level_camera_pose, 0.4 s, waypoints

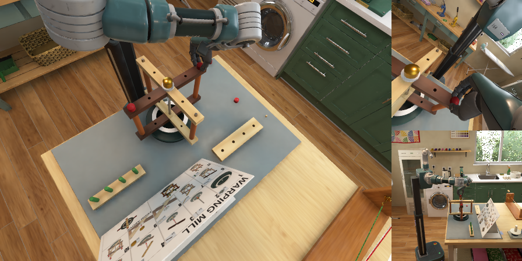R 52 468 451, 0 100 0, -63 0 77, 15, tips 15 30 124, 21 60 126, 4 62 125, -12 54 122, -28 56 109. Base. Camera 726, 8 91 41, 100 -9 0
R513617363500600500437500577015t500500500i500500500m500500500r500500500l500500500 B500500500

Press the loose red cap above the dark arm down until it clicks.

R513616363500600500437500577000t500506499i500496499m500499499
